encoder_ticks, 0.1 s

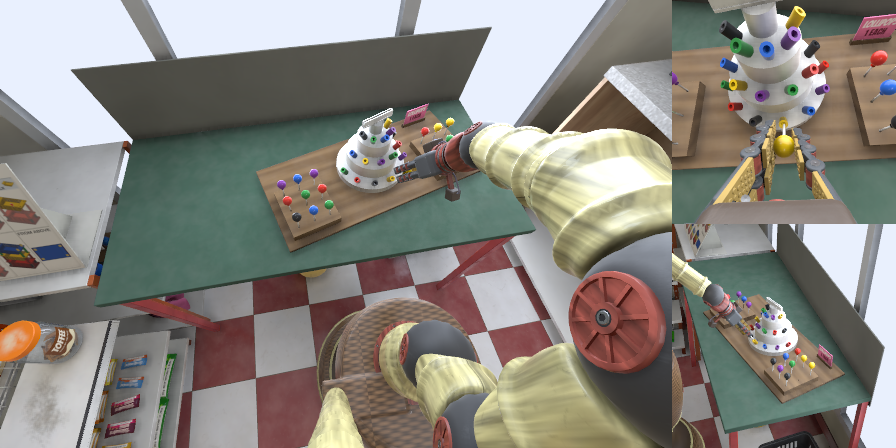R joints 20 -27 40 115 41 34 -69, 490 -62 129, 49 20 -85, 31 -95 -5, 21. Torso joints 29. Camera 37 184 721, 47 -5 -88, -11 -99 0
2279,1743,2506,3353,2511,2432,1267,21,29

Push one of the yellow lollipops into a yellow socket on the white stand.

2278,1744,2507,3352,2512,2432,1267,11,29
